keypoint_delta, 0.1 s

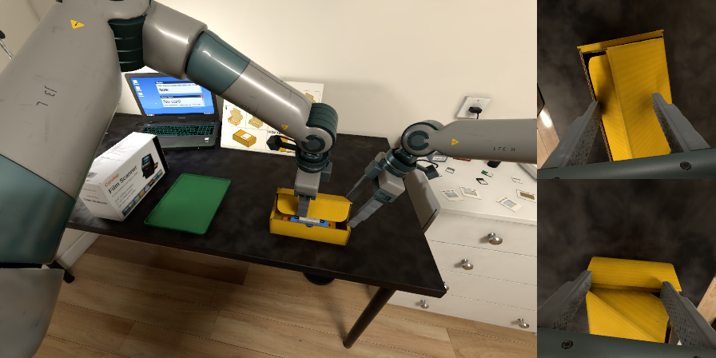R 238 484 444, -35 93 8, -26 -2 -97, 95. L 99 442 436, 5 96 26, 25 -27 93, 70. Base. Head 12 40. Camera 560, 0 64 77, 100 0 0

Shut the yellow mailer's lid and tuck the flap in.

R496518496508500508504504500 L506477515491533456480485420 B500500500 E500500
